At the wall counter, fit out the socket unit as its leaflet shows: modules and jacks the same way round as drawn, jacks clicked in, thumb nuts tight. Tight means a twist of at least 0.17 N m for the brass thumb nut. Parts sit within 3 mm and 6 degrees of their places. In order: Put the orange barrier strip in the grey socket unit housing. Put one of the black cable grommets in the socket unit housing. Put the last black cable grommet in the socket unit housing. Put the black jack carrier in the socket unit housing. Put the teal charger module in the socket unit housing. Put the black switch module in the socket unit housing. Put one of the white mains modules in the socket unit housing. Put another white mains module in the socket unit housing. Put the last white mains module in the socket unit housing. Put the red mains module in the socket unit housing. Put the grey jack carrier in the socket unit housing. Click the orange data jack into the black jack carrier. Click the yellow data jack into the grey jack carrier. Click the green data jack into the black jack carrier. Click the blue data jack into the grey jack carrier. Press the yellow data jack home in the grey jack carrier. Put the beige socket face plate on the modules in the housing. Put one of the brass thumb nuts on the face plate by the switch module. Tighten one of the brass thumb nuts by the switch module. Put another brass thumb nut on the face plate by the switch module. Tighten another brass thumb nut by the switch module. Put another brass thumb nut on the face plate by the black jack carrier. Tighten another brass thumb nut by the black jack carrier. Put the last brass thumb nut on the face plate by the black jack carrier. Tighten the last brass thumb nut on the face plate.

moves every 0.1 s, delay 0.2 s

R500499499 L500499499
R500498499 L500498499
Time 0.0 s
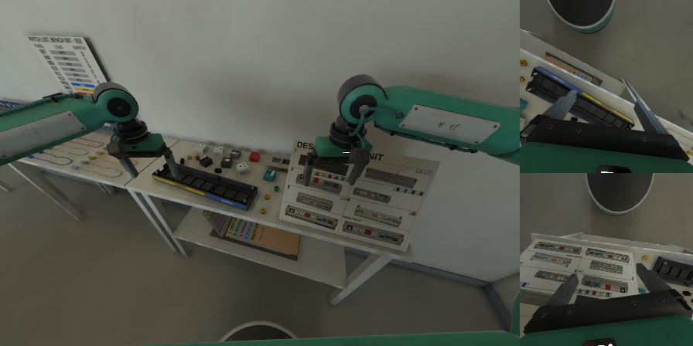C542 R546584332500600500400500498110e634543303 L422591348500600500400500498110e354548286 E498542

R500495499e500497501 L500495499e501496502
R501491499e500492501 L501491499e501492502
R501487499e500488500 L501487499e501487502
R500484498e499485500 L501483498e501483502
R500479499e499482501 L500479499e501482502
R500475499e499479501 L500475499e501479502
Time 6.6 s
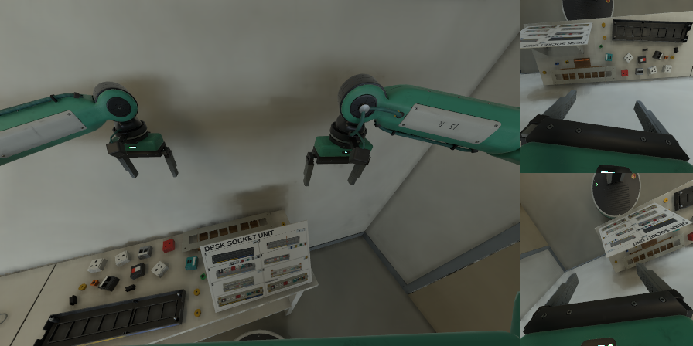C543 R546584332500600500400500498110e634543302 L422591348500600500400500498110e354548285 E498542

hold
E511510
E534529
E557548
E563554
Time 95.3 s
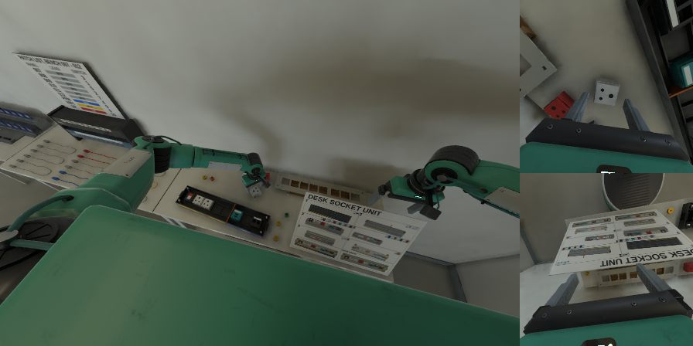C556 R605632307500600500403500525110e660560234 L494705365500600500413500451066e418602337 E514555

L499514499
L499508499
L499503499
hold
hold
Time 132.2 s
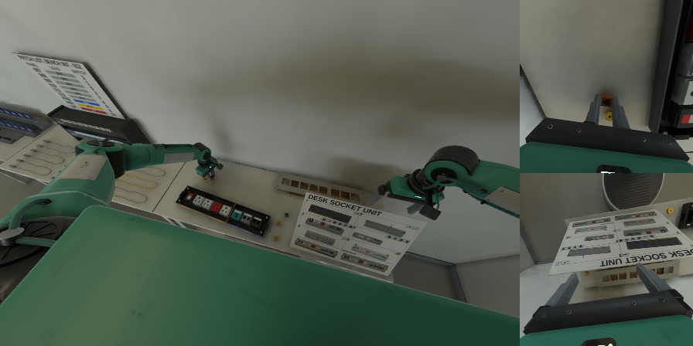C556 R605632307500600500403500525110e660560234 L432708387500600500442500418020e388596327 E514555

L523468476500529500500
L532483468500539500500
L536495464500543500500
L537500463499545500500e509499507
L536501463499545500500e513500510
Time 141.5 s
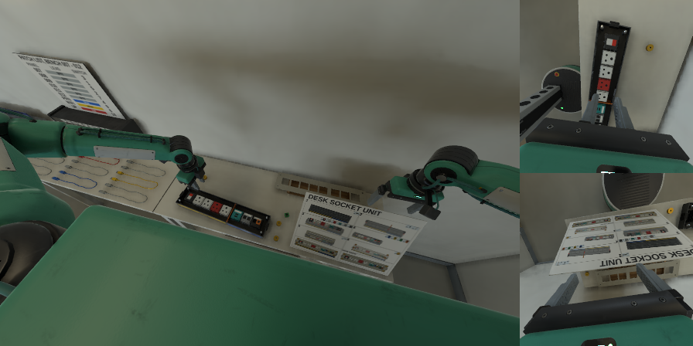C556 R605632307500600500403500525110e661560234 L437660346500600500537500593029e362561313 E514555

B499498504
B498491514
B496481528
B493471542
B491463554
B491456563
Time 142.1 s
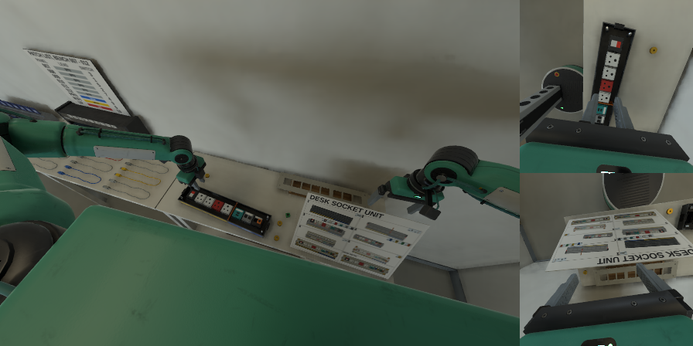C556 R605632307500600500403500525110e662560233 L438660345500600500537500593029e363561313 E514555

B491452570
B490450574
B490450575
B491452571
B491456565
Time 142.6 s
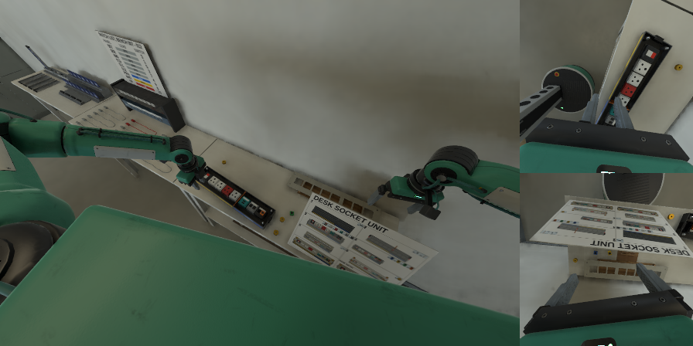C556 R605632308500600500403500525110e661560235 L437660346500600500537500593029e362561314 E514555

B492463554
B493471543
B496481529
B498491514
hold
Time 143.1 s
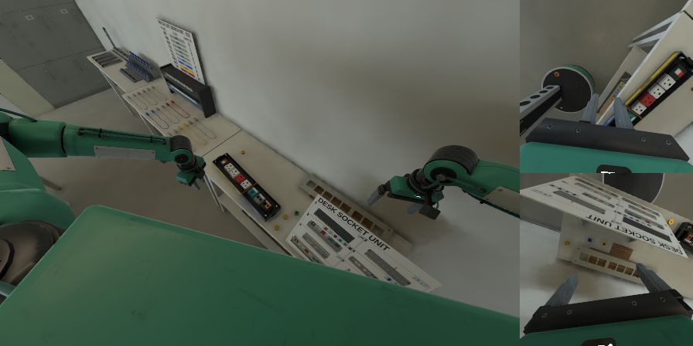C556 R605632308499600500403499525110e660560235 L437660346500600500537500593029e361561314 E514555

hold
hold
hold
hold
hold
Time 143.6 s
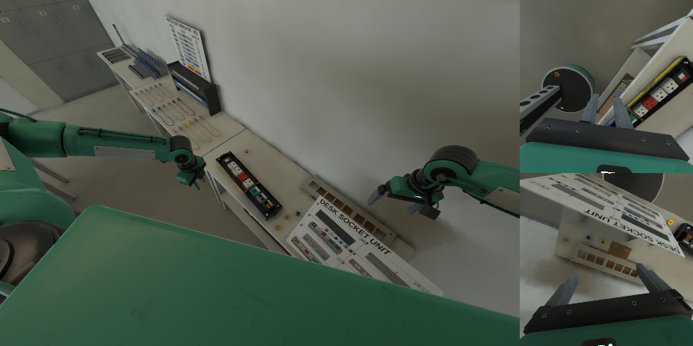C556 R605632307500600500403500525110e661560234 L437660346500600500537500593029e362561313 E514555

hold
hold
hold
hold
R500505498500508500460
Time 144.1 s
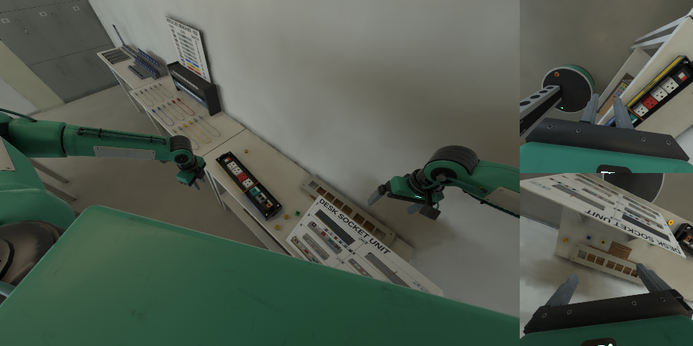C556 R605632307500600500403500525110e661560234 L437660346500600500537500593029e362561313 E514555

R501512497500517500460
R502523496500529500460
R503531495500539499460
R503534495500545499471
R503534495500547500500
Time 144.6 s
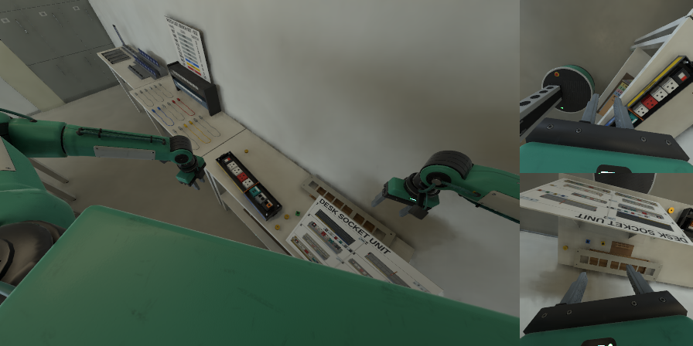C556 R605638307500600500412500547066e661562234 L437660346500600500537500593029e362561313 E514555

R503535494501548500500e498511503
R503536494501548499500e498510505
R503536494501547499500
R503537495500546500500
R502545495500543500500
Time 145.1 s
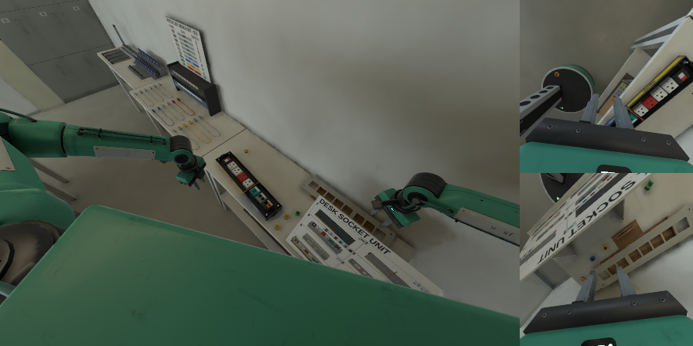C556 R607657305500600500478500598037e660568235 L437660346500600500537500593029e362561313 E514555

R502555495501537499500
R501560496501522499500
R501561498501510500500e489527518
R500552499
R500542499
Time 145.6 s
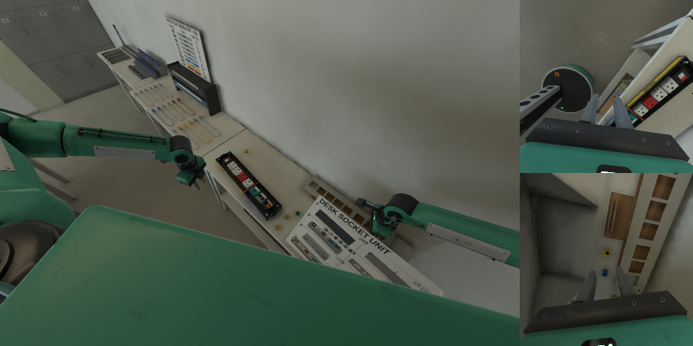C556 R608683303500600500544500590037e657580239 L437660346500600500537500593029e362561313 E514555

R500526498
R500513498
R500504499
R499501499500500500500
hold
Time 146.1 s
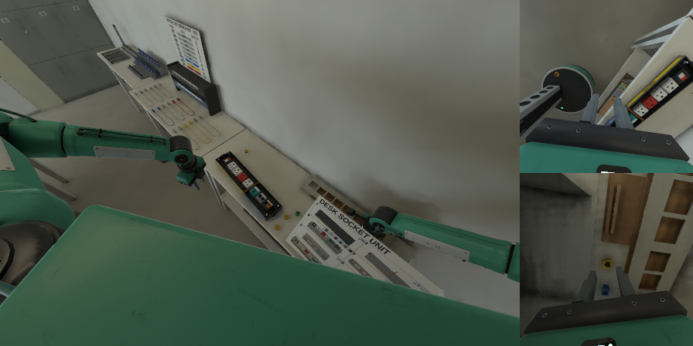C556 R608703302500600500547500588037e653589245 L437660346500600500537500593029e362561313 E514555

hold
hold
hold
R501499499
hold
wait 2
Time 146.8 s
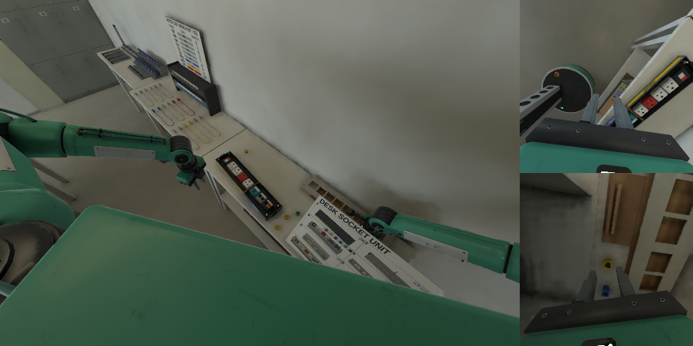C556 R608703303500600500547500588037e653590245 L437660346500600500537500593029e362561313 E514555

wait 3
R499505500
R499511501
R499515502
R499516502
R499513500
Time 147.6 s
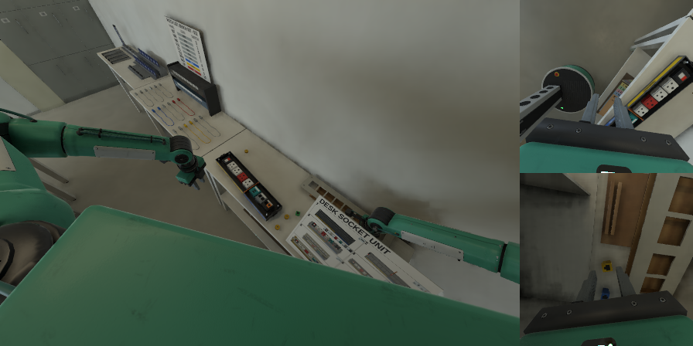C556 R608706303500600500547500588037e652591246 L437660346500600500537500593029e362561313 E514555

R499507499
R500502499
hold
hold
R500499499500500500463
hold
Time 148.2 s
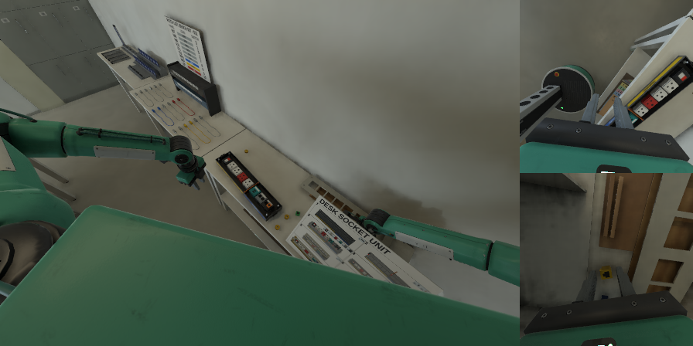C556 R608711304500600500547500588037e650595248 L437660346500600500537500593029e362561313 E514555

hold
hold
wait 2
R500491499
R500480499
R500463500
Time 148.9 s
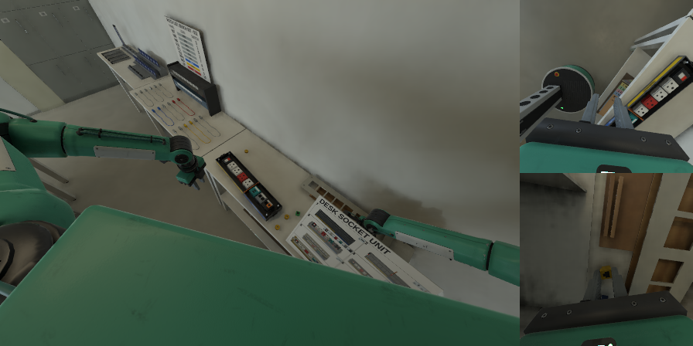C556 R608711304500600500547500588020e650595248 L437660346500600500537500593029e362561313 E514555

R497452502e511476493
R488456515e504483507
R477469530e494495525
R469484544500500500500e484507540
R466495550e477512547
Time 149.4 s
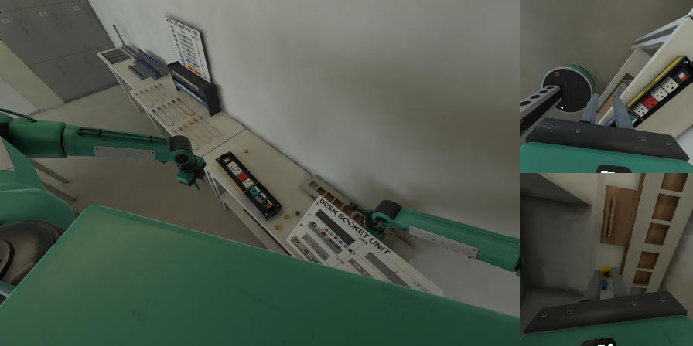C556 R606693306500600500547500588020e654586246 L437660346500600500537500593029e362561314 E514555

R464501550
R464500550
R464500549
R464500548
R462500546501501500500
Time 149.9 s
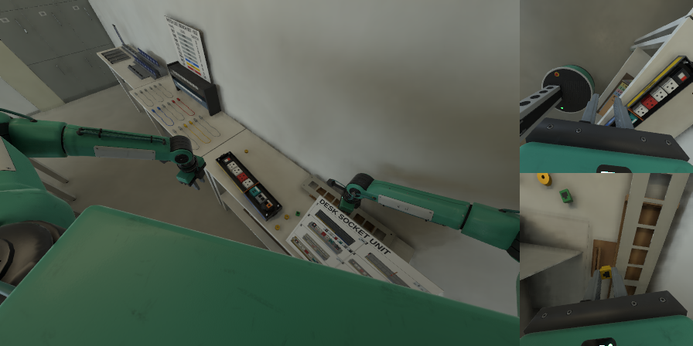C556 R589690331500600500547500588020e642591268 L437660345500600500537500593029e362561313 E514555

R458500543501502500500
R452501534501504500500
R445501525501506500500
R442501512501508500500
R440500501501509500500
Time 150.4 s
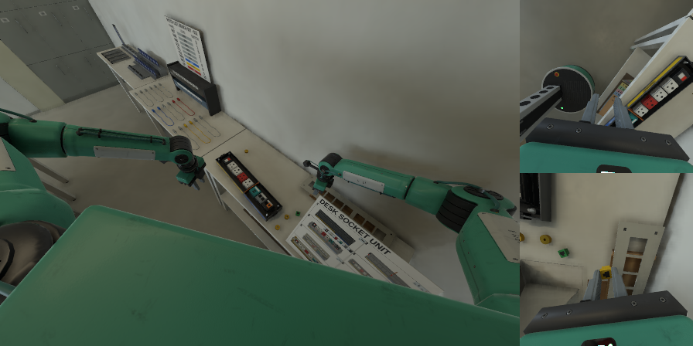C556 R567690355500600500550501587020e621598289 L437660345500600500537500593029e362561313 E514555

R441500493501510500500e464508517
R439501489500511500500
R440501488500511500500
R440500487500511500500
R444500488501510500500
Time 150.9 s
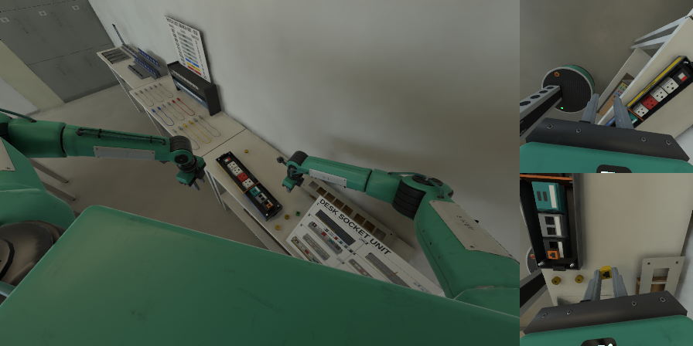C556 R535691357500600500564500577020e601603299 L437660345500600500537500593029e362560313 E514555

R447501489501510500500
R463504492500507500500
R478507494500504501500
R492509497
R498507498
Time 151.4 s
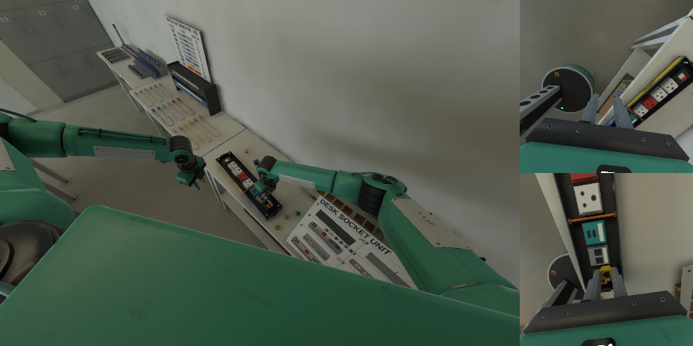C556 R507693351500600500576500564020e582608303 L437660345500600500537500593029e363560313 E514555

R501503499
hold
R500499499
hold
hold
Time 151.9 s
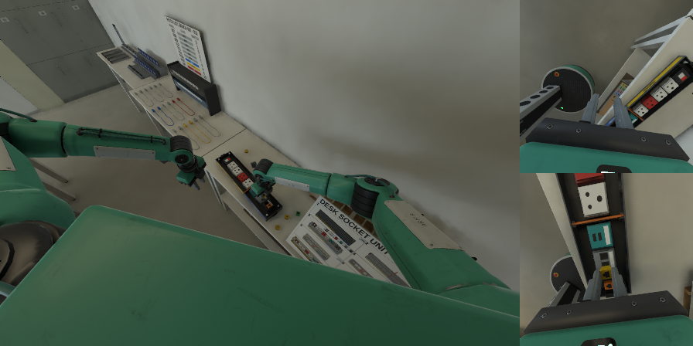C556 R505696351500600500577500563020e579610303 L437660345500600500537500593029e362560313 E514555

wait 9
R501499498
hold
hold
R501499499
hold
hold
hold
hold
hold
R501504499500501500500
R500508499
R500510498500501500500
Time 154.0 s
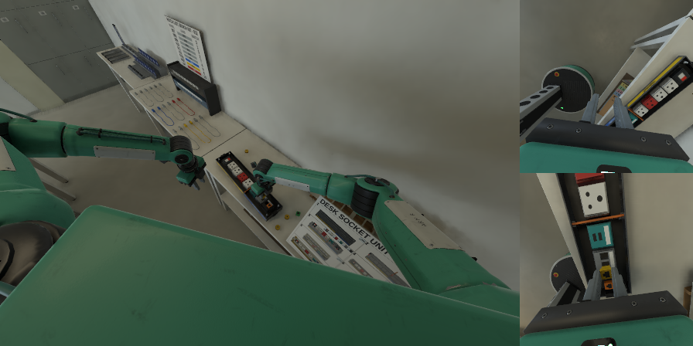C556 R505696351500600500577500563020e579610303 L437660345500600500537500593029e362561313 E514555

R500509498500501500500
R500507499
R501505499
R501502499
hold
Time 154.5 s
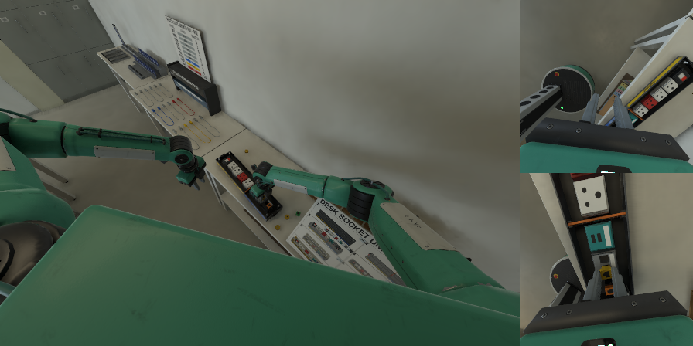C556 R505701351500600500578500562020e577612302 L437660345500600500537500593029e362561313 E514555

hold
hold
R501502499
R501506499
R501508498
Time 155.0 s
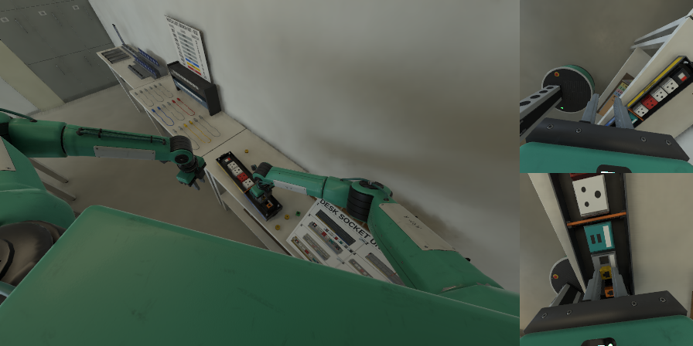C556 R505702351500600500578500562020e577612302 L437660345500600500537500593029e362561313 E514555

R501508498
R501507499
R501509499
hold
hold
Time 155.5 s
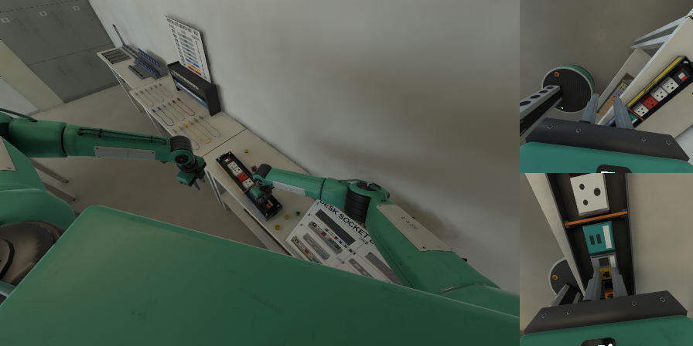C556 R505704352500600500578500562020e575613302 L437660346500600500537500593029e362561314 E514555

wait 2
R501505499
R501503499
R501501499
R501500499500500500510
R501500499500500500509
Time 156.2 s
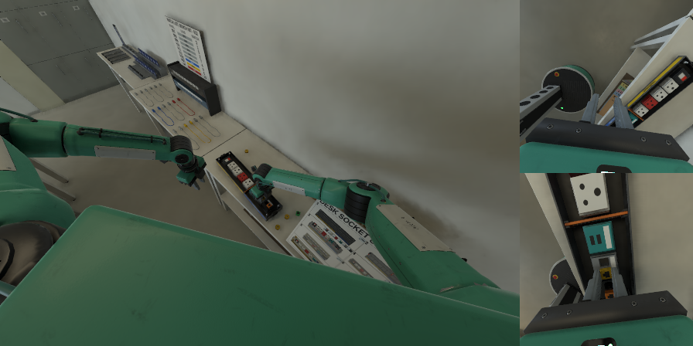C556 R505704351500600499578501562020e575613301 L437660346500600500537500593029e363561313 E514555

hold
hold
R501498498
hold
hold
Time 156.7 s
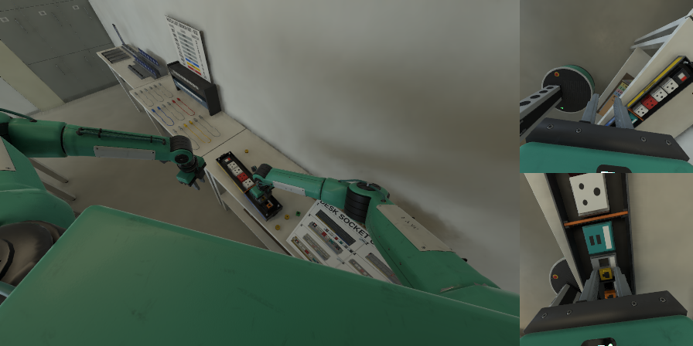C556 R505704351500600499578501562029e575613301 L437660345500600500537500593029e362560313 E514555

hold
R500491499
R501482499500499500508
R506474497499493501500
R512472495498485501500
R520481492496473503500
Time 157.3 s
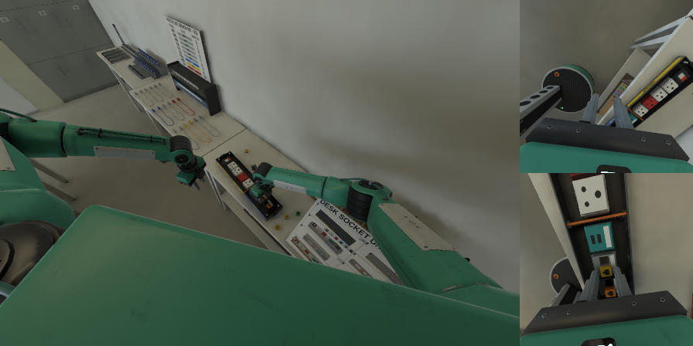C556 R505701351500600499578501563030e577612302 L437660345500600500537500593029e363560313 E514555

R528494490493464505500
R531501488493460506500
R531501488494458507500
R531500488494457509500
R531500488494458510500
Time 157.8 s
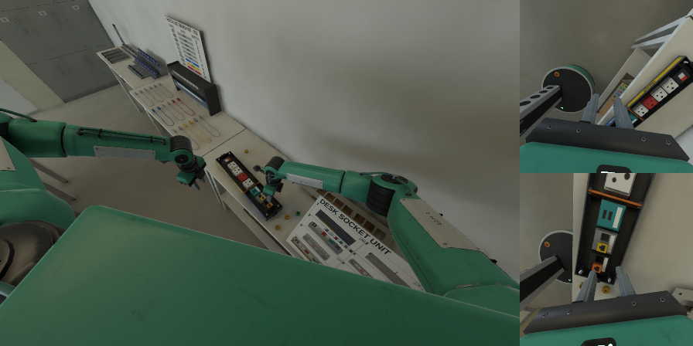C556 R516694347496599490537510592037e590606302 L437660345500600500537500593029e362561313 E514555

R531500488495459511500
R531501488495459512500
R532501488496459514500
R531500488496460515500
R531500489497460516500
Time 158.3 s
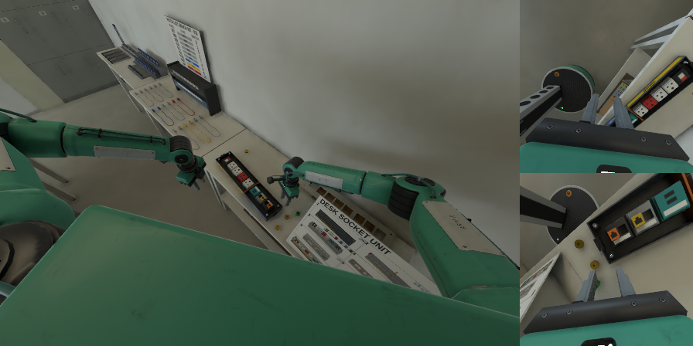C556 R532694341490597476460518590037e602603299 L437660345500600500537500593029e362560313 E514555

R529503489497461516500
R522512491498471512500
R514519494499482508500
R507517497500492504500
R502509499
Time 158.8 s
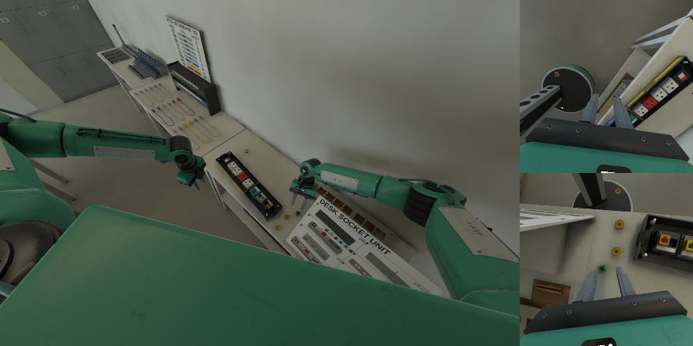C556 R546697336486592463410503543037e610604294 L437660345500600500537500593029e362561313 E514555

R500504498
hold
R501499499
hold
hold
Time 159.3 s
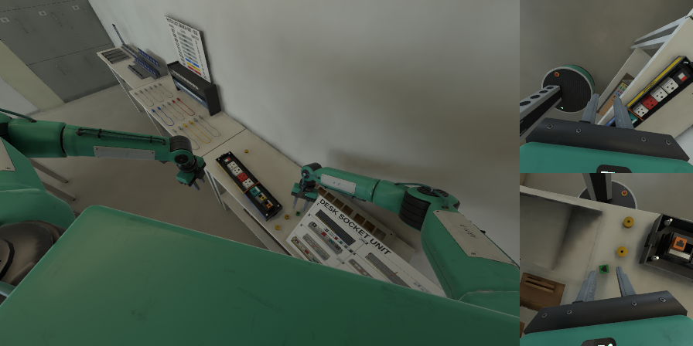C556 R548702335485591462407500537037e608607293 L437660345500600500537500593029e362561313 E514555

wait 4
R501505496
R502510493499500500500
R503515492
R503516494
R502513495500500501500
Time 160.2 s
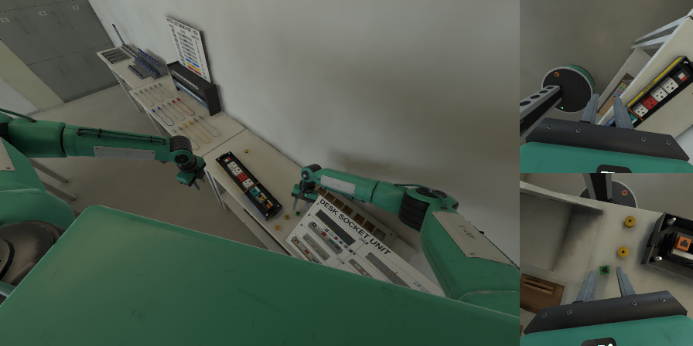C556 R548705334485591462407501537037e607609292 L437660345500600500537500593029e362561313 E514555

R501507497
R501502499
hold
R500500499
R500500499500500500463
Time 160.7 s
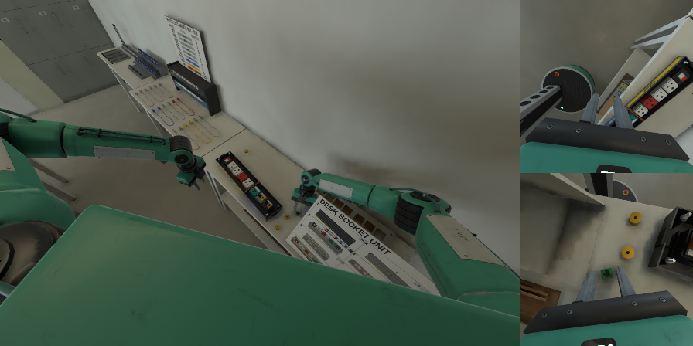C556 R549710333484591461407500537037e606611291 L437660345500600500537500593029e362561313 E514555

hold
hold
hold
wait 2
R501490499
R501479499
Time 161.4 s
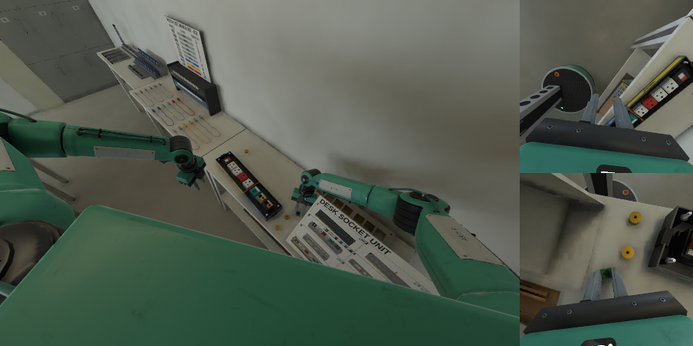C556 R549710333484591461407500537020e606611291 L437660345500600500537500593029e362561313 E514555

R501462500
R498451499500503499500
R490456502502515495500
R481470504505527492500
R475485505507536491500
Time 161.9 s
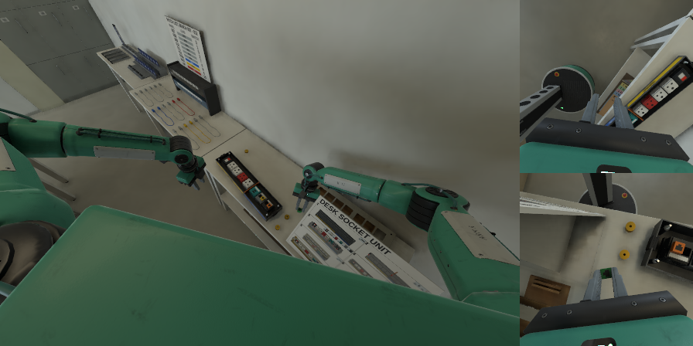C556 R548696333485591462408500539020e613604292 L437660345500600500537500593029e362561313 E514555

R474495506507540492500
R473500507507542494500
R472500507507543495500
R472500507506543498500
R472499507506543500500
